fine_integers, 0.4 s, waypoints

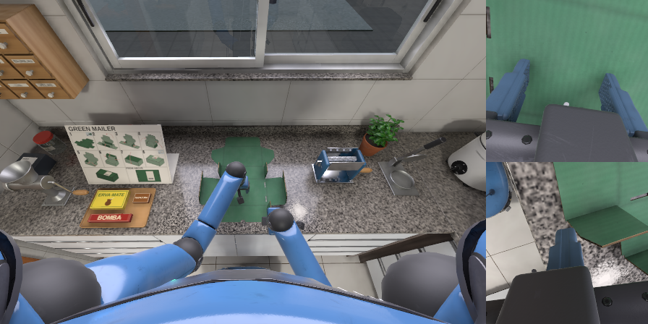R 342 -122 52, 28 -1 -96, 96 -1 28, 0. L 503 19 27, 14 0 -99, -1 -100 0, 80. Base. Head -1 56. Camera 100 -1 850, 57 -1 -82, -1 -100 0
34230,-12189,5232,20760,20583,2876,0,50307,1909,2699,31306,-164,2166,7963,0,0,0,-140,9687

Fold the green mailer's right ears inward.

34365,-12322,5165,20787,20576,2876,107,50255,1876,1828,31302,-168,2152,7963,15,2,1,-144,9687
